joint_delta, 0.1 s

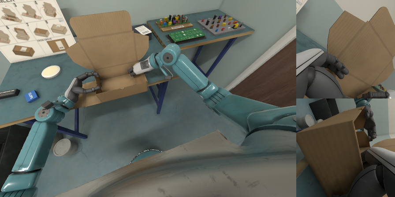R joints 46 27 -30 106 56 -66 -59, 588 -105 809, 56 6 -82, 4 100 9, 42, tips 15 20 124, 21 79 125, 4 75 125. L joints 26 30 -19 96 119 -35 -1, 550 106 860, -3 -100 -3, -99 4 -14, 61, tips 20 -10 125, 21 -86 126, 6 -86 125. Torso joints 183. Base. Camera 186 -22 1219, 48 -17 -86, -33 -94 0

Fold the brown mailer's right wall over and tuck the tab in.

R505503486510469492504487t500508498i500492499m500495499 L499497500493501496496503t495503500i500500500m498500500 B500500500
